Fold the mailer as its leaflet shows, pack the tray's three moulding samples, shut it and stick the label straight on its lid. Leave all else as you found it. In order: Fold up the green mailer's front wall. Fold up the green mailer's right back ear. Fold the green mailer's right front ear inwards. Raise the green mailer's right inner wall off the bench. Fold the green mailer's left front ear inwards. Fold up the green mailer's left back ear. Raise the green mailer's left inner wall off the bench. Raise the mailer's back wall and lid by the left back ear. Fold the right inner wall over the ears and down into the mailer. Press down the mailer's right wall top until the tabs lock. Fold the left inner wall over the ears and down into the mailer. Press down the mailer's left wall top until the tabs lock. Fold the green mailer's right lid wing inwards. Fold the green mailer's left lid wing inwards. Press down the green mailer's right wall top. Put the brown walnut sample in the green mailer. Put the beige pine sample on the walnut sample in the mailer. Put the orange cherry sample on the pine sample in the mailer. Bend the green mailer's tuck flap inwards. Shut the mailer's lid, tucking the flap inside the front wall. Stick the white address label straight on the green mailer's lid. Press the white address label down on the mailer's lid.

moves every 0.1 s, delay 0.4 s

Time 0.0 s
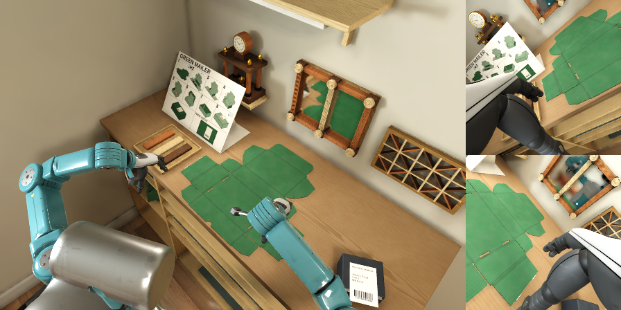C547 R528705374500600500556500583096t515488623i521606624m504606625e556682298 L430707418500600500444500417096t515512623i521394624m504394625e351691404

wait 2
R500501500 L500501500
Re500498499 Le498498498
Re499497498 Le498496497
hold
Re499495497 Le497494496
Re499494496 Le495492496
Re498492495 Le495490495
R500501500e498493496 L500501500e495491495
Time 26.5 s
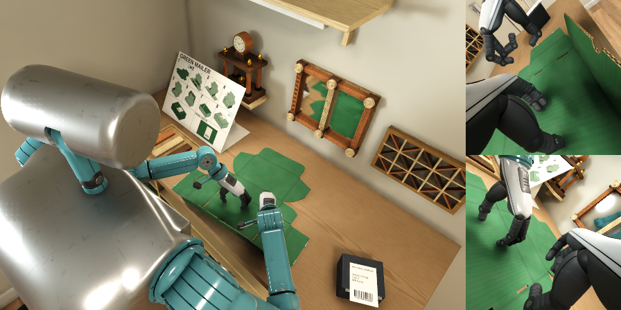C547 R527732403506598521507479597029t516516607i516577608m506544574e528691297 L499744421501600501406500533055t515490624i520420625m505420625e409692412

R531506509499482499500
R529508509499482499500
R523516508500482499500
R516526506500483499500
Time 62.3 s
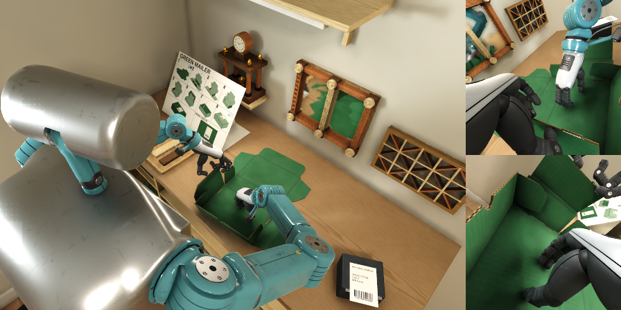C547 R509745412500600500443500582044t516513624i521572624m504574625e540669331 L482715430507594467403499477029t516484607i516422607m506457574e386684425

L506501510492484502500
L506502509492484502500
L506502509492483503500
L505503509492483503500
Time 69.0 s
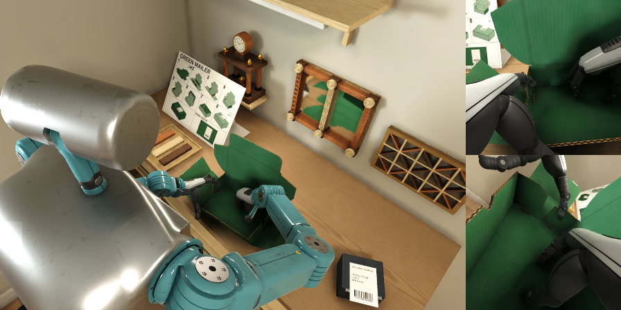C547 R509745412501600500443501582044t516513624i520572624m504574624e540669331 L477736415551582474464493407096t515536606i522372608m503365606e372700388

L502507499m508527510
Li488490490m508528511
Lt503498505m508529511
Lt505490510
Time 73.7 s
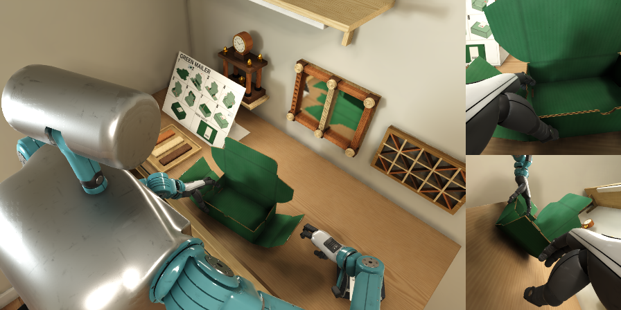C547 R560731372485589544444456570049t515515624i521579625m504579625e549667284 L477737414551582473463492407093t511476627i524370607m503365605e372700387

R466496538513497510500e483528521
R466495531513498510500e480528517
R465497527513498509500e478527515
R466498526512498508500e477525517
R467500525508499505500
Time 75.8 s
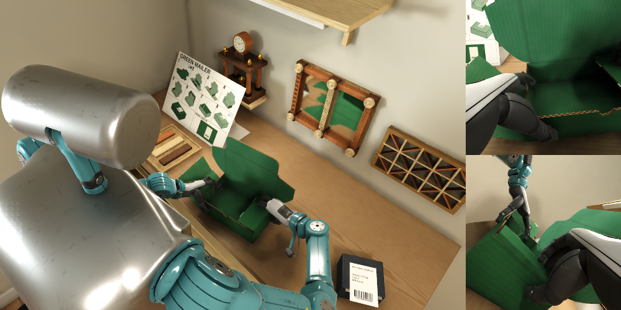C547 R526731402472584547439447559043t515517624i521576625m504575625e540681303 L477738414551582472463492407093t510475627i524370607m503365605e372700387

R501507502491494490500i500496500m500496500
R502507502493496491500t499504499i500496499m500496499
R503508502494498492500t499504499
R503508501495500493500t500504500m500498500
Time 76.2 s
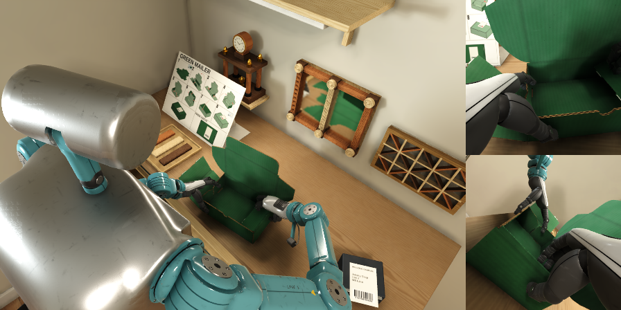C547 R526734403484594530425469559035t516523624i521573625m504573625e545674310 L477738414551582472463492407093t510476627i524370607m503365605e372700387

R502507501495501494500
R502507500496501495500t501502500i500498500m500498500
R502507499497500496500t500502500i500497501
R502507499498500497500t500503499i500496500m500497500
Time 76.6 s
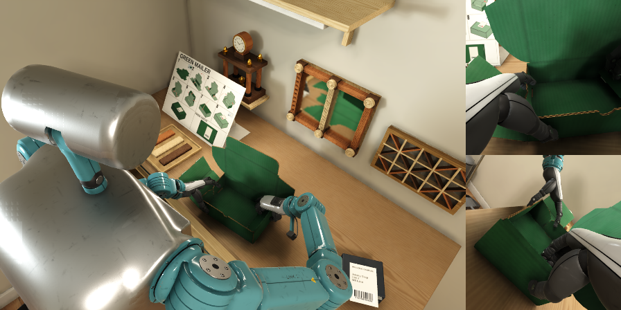C547 R527737403494598519420484557027t515527623i521570624m504569624e546671315 L477738414551582472463492407093t510476627i524370607m503365605e372700387

R503508499498500498500t500504499
Rt500504499i500495499m500496500
R502505499499500499500t500504499m500496499
Rt500505499i499494499
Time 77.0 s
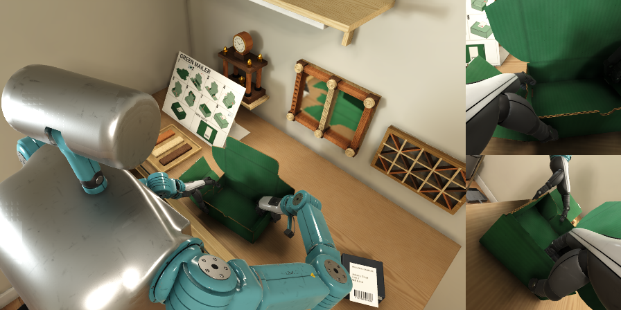C547 R528739402501599515419492558024t515529623i521569625m504569625e546670317 L477738414551582472463492407093t510476627i524370607m503365605e372700387

Rt501505499m500496499
Rt501506499i500494499
Rt501507498i500493499m500496499 Lt505511500i497503502m501507505
Rt501508498m500495499 L498501500t505542493i497509507m501513510
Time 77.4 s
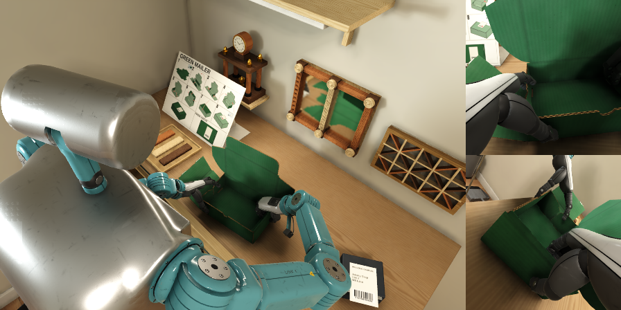C547 R528740403503599514419494558021t515531623i521568625m504567625e546670318 L477738414551582472463492407093t510476627i524370607m503365605e372700387

Rt501509497i500492498 L495496499i496513510m501517513
L492490499t501529493i496512509m502515511
Rt501511497i499491498m500493499 L490484500t500515494i497511508m503515510
Rm500493498 L491470503i498504503m503508504e491494513
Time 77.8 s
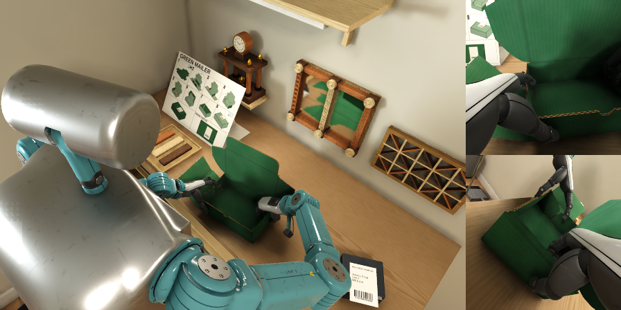C547 R528740402503599513419494558019t515532623i521567625m504567625e546670318 L477738414551582472463491407096t513481627i525371608m502366606e372700387

L492460504t500505497i499504502m501507503
L496470504t500499500i499503501m500501500
L499488501t500492503i499507503m500503501
Lt500497502i500500501m500502502
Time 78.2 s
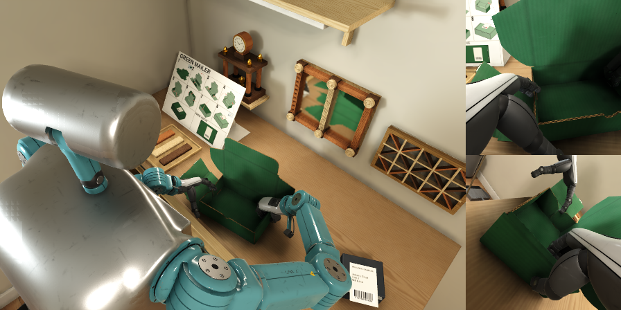C547 R528740402503599513419495558017t515533623i521565625m504565625e546670318 L473732414550581470463489408096t515519619i522386620m504383619e369699389

Li500501500m500501500
Lt500493502i500505501m500504501
L504500498501501501500t500497502i500506503m500504503
L511499493504504503500t500493504i500508503m500509504
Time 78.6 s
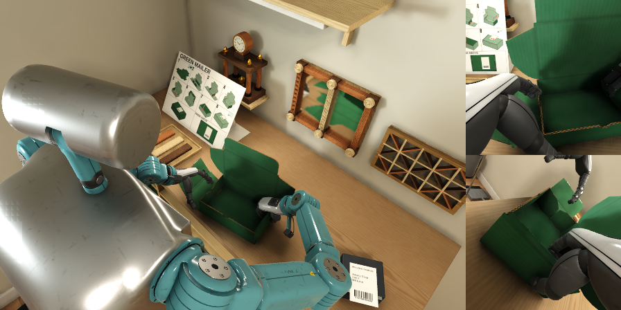C547 R528740402503599513419495558017t514533623i521565625m504565625e546670318 L471722415550581470463488408096t515517619i521392622m504387621e368697393

L518498488506506505500t500492503i500508502m500510503
L520498486506506507500t500490502i500509501m500511501
L520497486506506507500t500492501i500511500m500511500
L520497486506507506500t500491500i500511500m500512500
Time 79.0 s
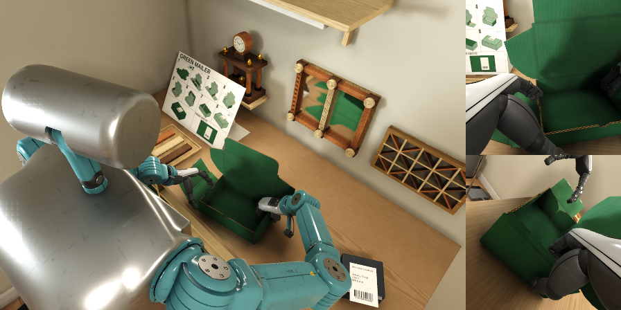C547 R528740402503599513419495558017t514533623i521565625m504565625e546670318 L472722414549582470462489408096t515514622i521395624m504391623e368697393

L519498486506507506500t500488500i500510500m500512500
L519498486506506507500t500489500i500511500m500512500
L520497486506506507500t500488500i500511500m500512500
L520497486506506506500t500489500i500504500m500506500
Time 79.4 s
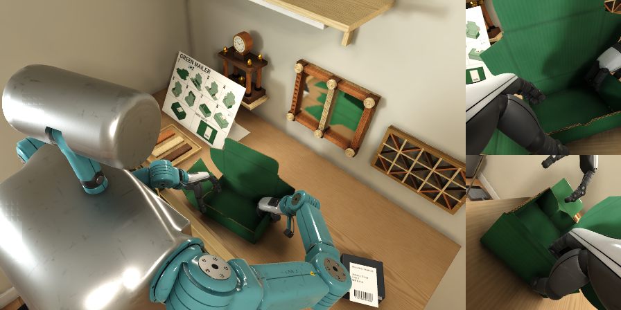C547 R528740402503599513419495558016t514533623i521565625m504565625e546670318 L480721408538589474455493411081t515503624i521409626m504405625e379700393

L520498486506506506500i500504500m500505500e528498503
R501502499 L520498486506507506500t500497500m500503500
L520498487506507506500t500501500m500501500
L519497486506506506500t500495499i500504499m500502500
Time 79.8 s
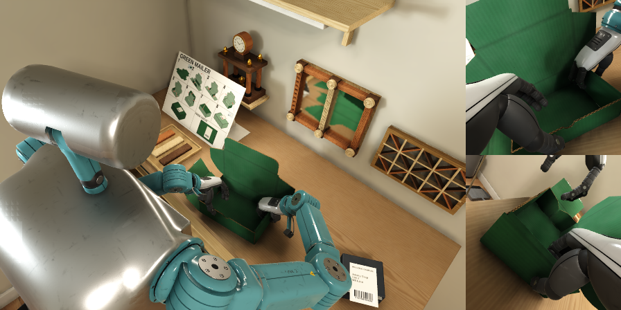C547 R528740402503599513419495558016t514533623i521564625m504565625e546670318 L488720403527594479447497415052t515489625i521422626m504420625e391701394

L519497486506506506500t500499500i500501500m500501500
L520498486506506506500t500499500i500499500
Rt503510497i500493498 L520498486506506506500
L521499486506507507500e529491501
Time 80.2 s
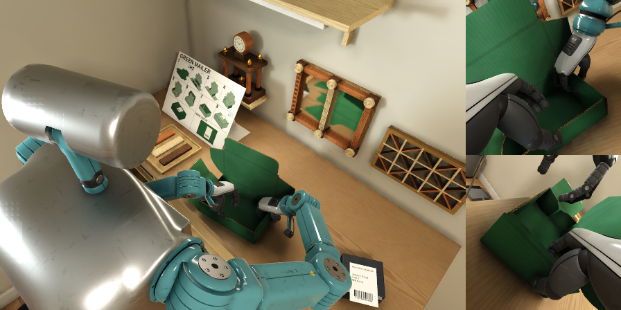C547 R528740402503599513419495558016t514533623i520565625m504565625e546669318 L496719397517597486439499420045t515484625i521425626m504423625e403700394

L522500487506506506500e530487507
L523501489505505505500e529485509
L522505490503504503500e525486507
L520513491501502502500e519488506
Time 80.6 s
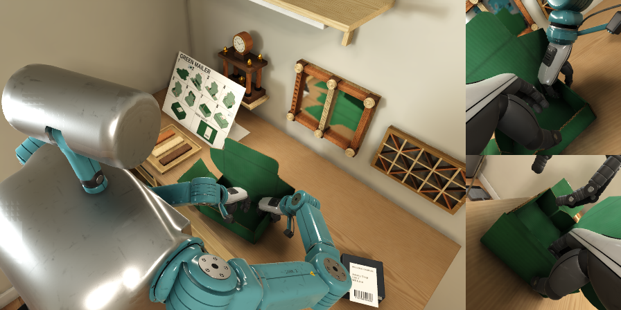C547 R528740402503599513419495558016t514533623i521565625m504565625e546669318 L503718391507600494433500426043t515482624i521425626m504424625e415698392

L515516494e512491505
L508513498e505495505
L502509500500500499500e500498506
R499503500 L499509502e499498508
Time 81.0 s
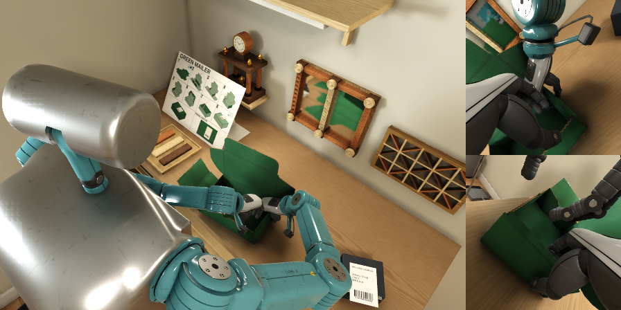C547 R528740402503599513419495558016t515533623i521565625m504565625e546669318 L512720387500600500428500431043t515482624i521425626m504424625e427692395

R499503500 L499509503e499498508
R499504499 L498509504m500498501e499498508
R499505499 L497509505m500497501e498498508
R499506499 L496511505e498498508
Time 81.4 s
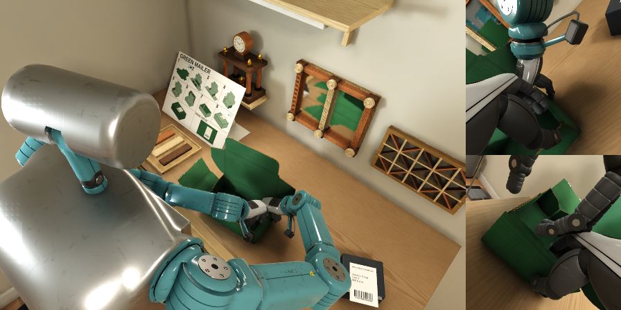C547 R529741402503599513419495559015t515534622i521564625m504564625e546670318 L515724385501600501428501431042t515482624i521425626m504426625e431690397

R499506500t503510498i500494499m501495499 L495512506m499496500e497498508
R498506500t502510498 L495514506i501499501e497498507
Rm500497499 L494515505e497499505
R496503501t501510497i500498499m500498500 L494516504i500497501
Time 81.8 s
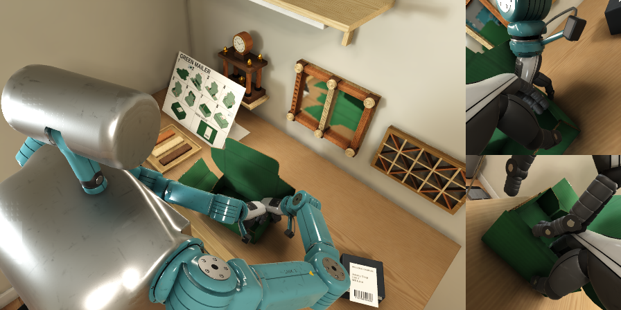C547 R529741402503599512419495559013t515534622i521562624m504563624e545670319 L515726386503600501427503431042t515482624i521425625m505426626e431689400

Rm500498500 L494516504i500496501m500497500
Rt502511497i500498500m500498500
L495515504
Rm500497500 Li500496502
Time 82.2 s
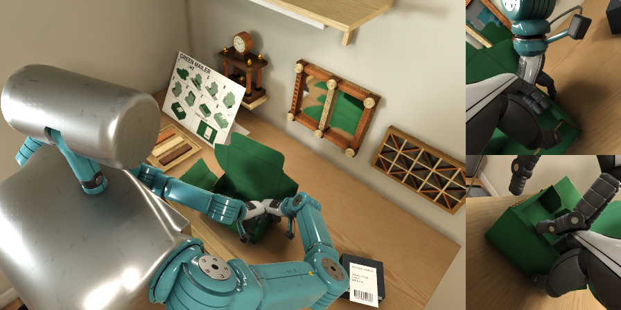C547 R530743402503599512419496559006t516537622i521558623m504559623e545670319 L515727386504600502427504432042t515482624i521426625m504424626e430687403

Rm500497499
Rt501508497i500499499m500498499 Li500495502m499498500
Rt501505499i500501500m500499499 L495516505
Rt501502500i500503501
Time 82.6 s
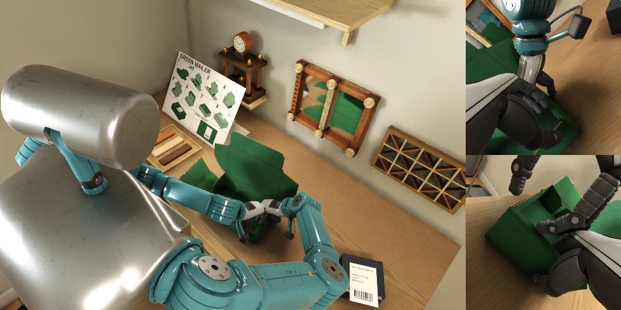C547 R530743402504599512419496559005t516537623i521557624m504558624e545670319 L514727386504600502427504432042t515482624i521426625m504424625e430688404

Rt500501500i500503501m500499500 L495517505i500494501
Rt501501500i500501501m500502501 Lm500497500
R498502501t500501499i500501500 Li499493501
Rt500501500
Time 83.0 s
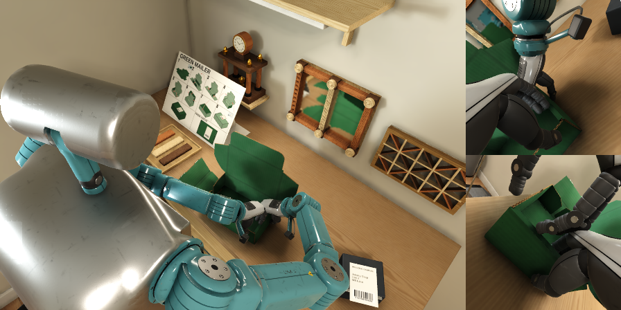C547 R529743402504599512419496559006t515536623i521558624m504558624e545670319 L514727386505600502427504432042t515482624i521426625m504425625e430688404

Rt500502500m500500501
Rt500502500 Li499493501
Rt500502500
Rt500501500 Li499492502
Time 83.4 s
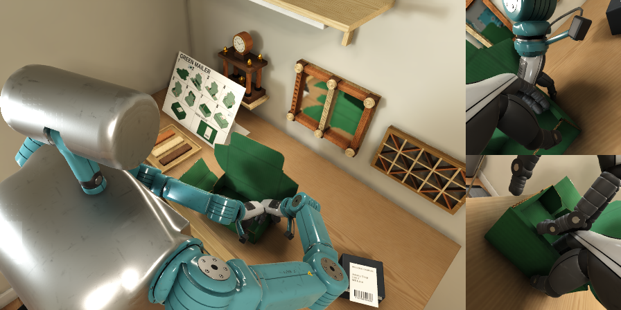C547 R529743402503599512419495559010t515534623i521560625m504559624e545670319 L514727386505600501427505432042t515482624i521426625m504425625e429688404

hold
Rt500502500
Li499491502m501496501
hold
Ri500499500
hold
Li500490501m500498500
hold
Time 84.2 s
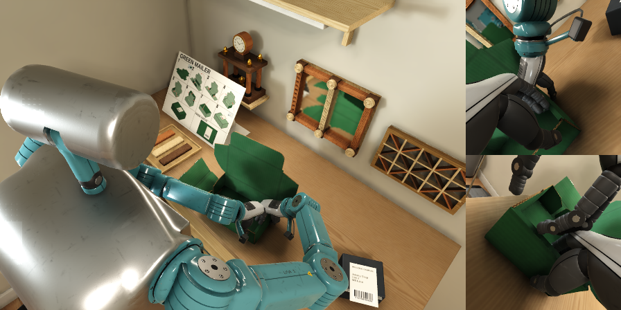C547 R529743402503599513419495559011t515534624i521561624m504559625e545671319 L514727386505600501427505432042t515482624i521426626m504424625e429688404

Li500490500
hold
hold
Li500490501
Lm499498500
Li500490502
Lm499499500
Li499489502
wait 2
Li500489501
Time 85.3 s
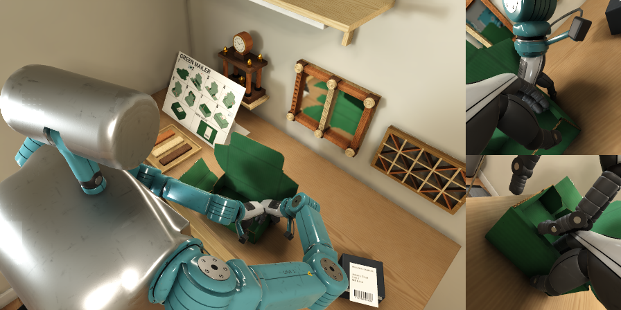C547 R529743402503599512419495559010t515534625i521560624m504559625e545671319 L514727386505600501427505432043t515482624i521425625m504424625e429688404

Lm500499500
hold
Li500488501
hold
Lm501499500
hold
hold
hold
hold
Lm500498500
hold
Li500487501
Lm499498500
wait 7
Li500487501
hold
Lm500499501
hold
hold
hold
Rt501502499 Lm500499500
hold
Li500486501
hold
Lm500499499
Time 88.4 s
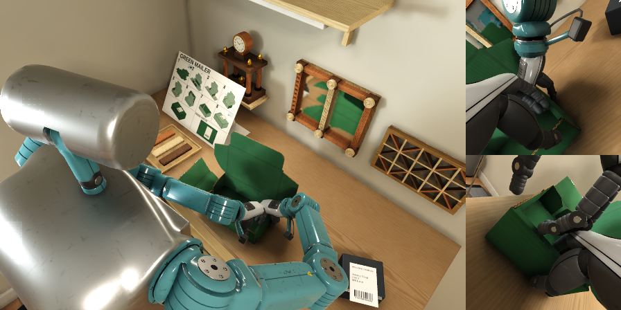C547 R529743402504599513419495559011t515533624i521560624m504559625e545671319 L514727386505600501427504432043t515482624i521425625m504424626e429688404

hold
Rt501504499i500499500m500499499
Rt502512496i500494498m500496498
Rt503521492i499488496m500493497
Rt503527489i499486495m500492497
Lm500498501
Ri500488495m501493497
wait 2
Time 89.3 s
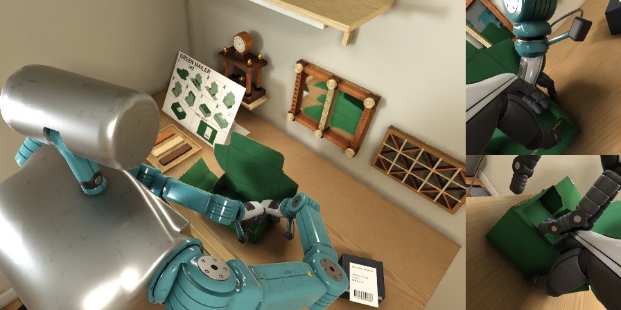C547 R529743402504599513419495559005t515536623i521556623m504556624e545671319 L514727386505600501427504432043t515482624i521425625m504425625e429688404

Rt503522491i499490496m500494498
Rt502516494i499494497m500496498 L496517506
Rt502512496i500497499m500498499 Lm500499500
Rt501508497i500499499m500499499 Lm500499500
Rt501506498i500500501m500499500 Li500485501m499500500
Rt501505499i500501500m500499500 Lm499500500
Rt501504499i500501500 Lm500501500
Rt501503499i500501500 Lm501500500
Ri500501501m499500500
Rt501507498i500499500m500499499 L496507508t500503500i500481500m500495500
Rt502513496i500495498m500497498 L496489511m500494500
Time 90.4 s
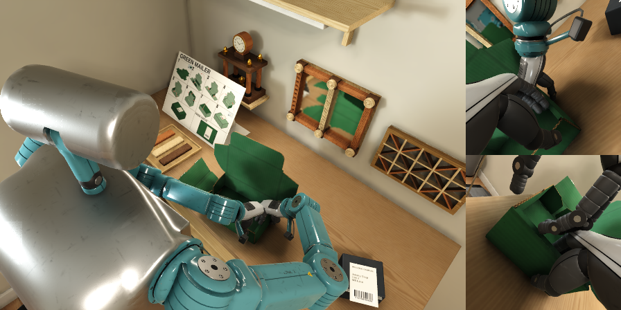C547 R529743402504599513419495559006t515535624i521557624m504557625e545671319 L514727386505600501427504432043t515482624i521424625m504424625e429688404

Rt502516495i500493497m500496498 L491479519499500504500i500485499
Rm500495498 L480479529500503500500i500504500m500495500
Ri499493498 L470487537501507498500i500509500e463497537
Rm501494498 L467492540502512496500i499509500m500501500e452494541
Rt501508498i500496499m501495499 L469493539503515494500i500508500e447489539
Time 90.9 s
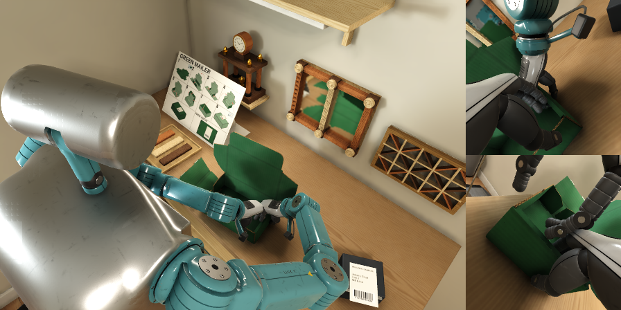C547 R529743402503599513419495559005t515536624i521557624m504557624e545671319 L513726388502600501427502431053t515484624i521409626m504423625e429687405

L470492538504516494500m500502500
Rm500496498 L471491538504517494500
Rt501509497 L471490539504517493500
Rt501510497i499495498m500495498 L471491540503516493500
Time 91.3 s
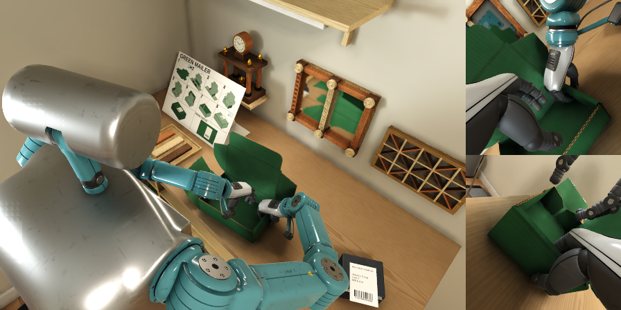C547 R529743402503599513419495559004t515537623i521557624m504557625e545671319 L503719401505600502421505439053t515485624i521416626m504419625e416686418

L470492539503516493500
L468494537504517493500
L465496535504517493500
L465498532503516494500
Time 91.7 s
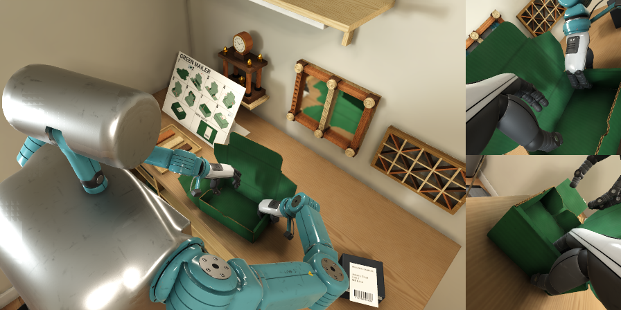C547 R529743402503599513419495559005t515537624i521557625m504557625e545671318 L491715418515599506410516461050t515485624i521421626m504420625e393678432

L468499529503514495500e471458507
L472499525502513495500
L478501518501510496500
L485502513501505497500e497478505
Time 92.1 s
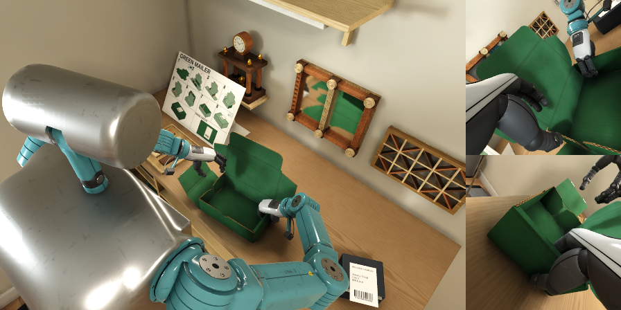C547 R529743402503599513419495558005t515537624i521557624m504557625e545671318 L478712433527596506405527485050t515485624i521421626m504421625e371663438

L489504510501503498500e493499497
L489504508501504499500e487513490
L489503506501505499500e488515489
L489503506501505498500e490511491
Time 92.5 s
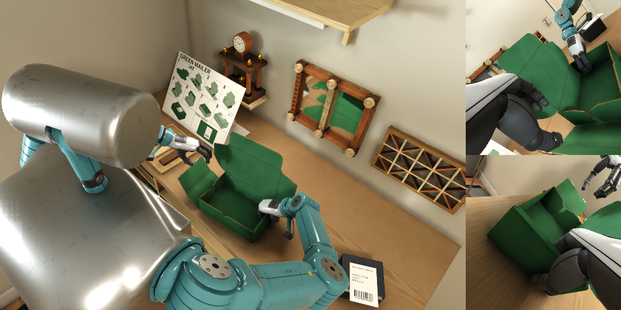C547 R529743402503599513419495559005t515537624i521557624m504557625e545671319 L466712444534594504406534503050t515485624i521421626m504421625e362646441

Rm500494498 L490503507501505498500
L487506508501506497500
L478513512502510496500
L471522515503513495500
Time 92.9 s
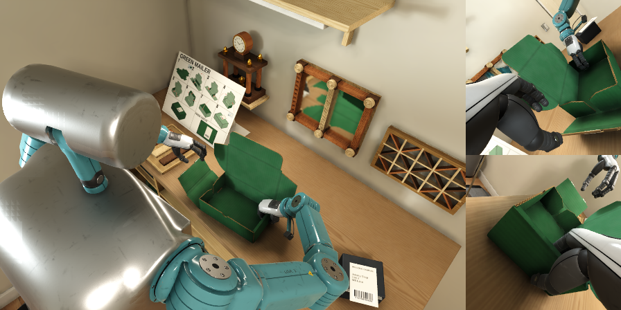C547 R529743402503599513419495558005t515537624i521557624m504557625e545671318 L461713448537593503407536509050t515485624i521421626m504421625e357648438

L476533513503512495500
L485542508503509496500
L493532503502505497500
hold
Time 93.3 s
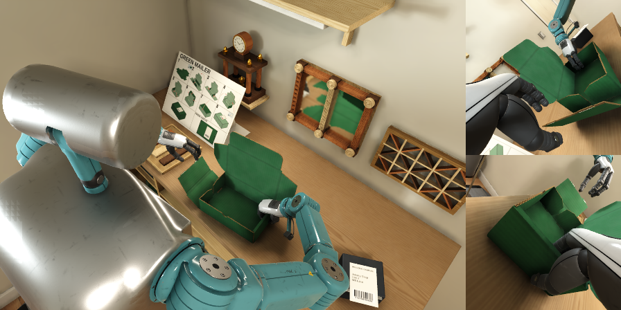C547 R529743402503599513419495558005t515537624i521557624m504557625e545671318 L455716452541591501410540518050t515485624i521421626m504421625e354653434

hold
hold
hold
hold
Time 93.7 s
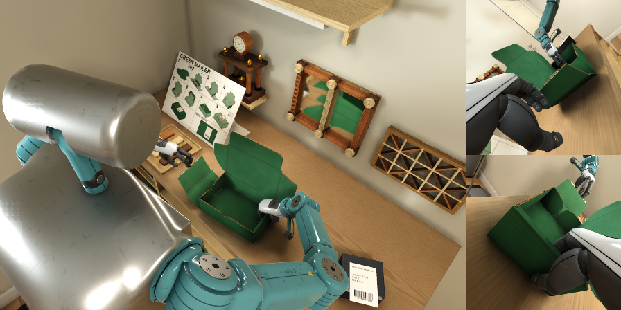C547 R529743402503599513419495558005t515537624i521557624m504556625e545671318 L448730455547588498416545531049t515485624i521421626m504421625e356664430

R499500499t500510497i500496499m500494497 L500500499
hold
hold
hold
L516499495498502494500
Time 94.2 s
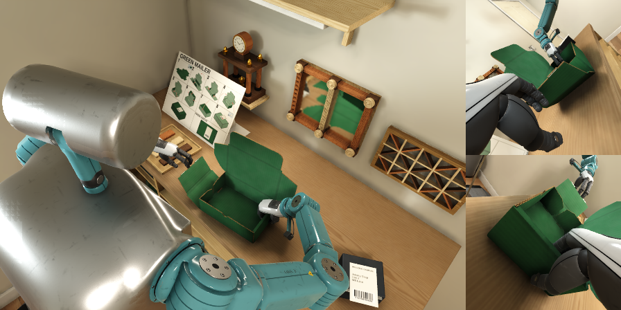C547 R529743402503599513419495558005t515537624i521557624m504556625e545671318 L448730455547588498416545532049t515485624i521421626m504421625e356664430

L532499490496504488500e522530492
L539497483495504485500e525538485
L537496477495503484500
L536496475495502485500e523532480
